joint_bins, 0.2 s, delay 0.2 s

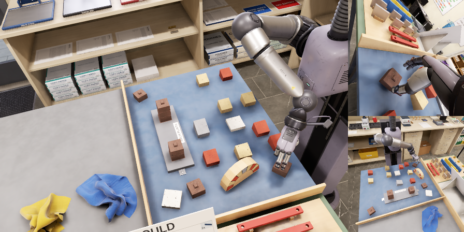R joints 116 -7 70 121 -121 -60 103, 291 205 70, 0 0 -100, 78 63 0, 60, tips 13 3 105, 20 75 106, 5 75 105, -8 34 56. Torso joints 749. Base. Camera 699 637 868, -10 -68 -73, -96 25 -10

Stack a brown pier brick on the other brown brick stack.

120 123 118 125 115 129 136 173 128 131 128 128 126 128 128 125 128 128 128 128 128 128 128 128
